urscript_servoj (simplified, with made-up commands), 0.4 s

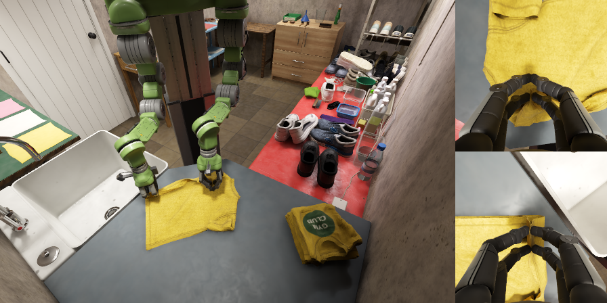R joints 19 -31 71 66 129 136 -66, 413 -313 896, -1 0 -100, -100 8 1, 0, tips 19 -9 144, 18 6 143, -18 7 144, -18 -8 144. L joints -35 -7 65 47 35 -115 142, 495 -76 918, 19 -7 -98, -35 -94 0, 0, tips 18 4 147, 18 -5 148, -18 -7 146, -18 8 146. Torso joints 758. Base. Camera 1034 -189 1621, -68 24 -69, 37 93 -5
right: servoj([0.3314, -0.5410, 1.2443, 1.1587, 2.2458, 2.3777, -1.1446])
right: rq_move(255)
right: set_thumb([0.019, -0.009, 0.144])
right: set_index([0.018, 0.006, 0.143])
right: set_middle([-0.018, 0.007, 0.144])
right: set_ring([-0.018, -0.008, 0.144])
left: servoj([-0.6108, -0.1222, 1.1421, 0.8145, 0.6087, -2.0012, 2.4729])
left: rq_move(255)
left: set_thumb([0.018, 0.004, 0.147])
left: set_index([0.018, -0.005, 0.148])
left: set_middle([-0.018, -0.007, 0.146])
left: set_ring([-0.018, 0.008, 0.146])
set_torso([0.758])
set_base([0.000, 0.000, 0.0000])

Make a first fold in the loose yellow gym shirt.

right: servoj([0.3247, -0.4862, 1.2056, 1.1350, 2.2578, 2.3563, -1.0989])
right: set_thumb([0.019, 0.013, 0.132])
right: set_index([0.018, -0.023, 0.125])
right: set_middle([-0.018, -0.024, 0.124])
right: set_ring([-0.018, 0.024, 0.124])
left: servoj([-0.5885, -0.0240, 1.0642, 0.7571, 0.5895, -1.9431, 2.3989])
left: set_thumb([0.018, -0.024, 0.128])
left: set_index([0.018, 0.035, 0.118])
left: set_middle([-0.018, 0.029, 0.121])
left: set_ring([-0.018, -0.029, 0.121])
set_base([0.000, 0.000, -0.0001])
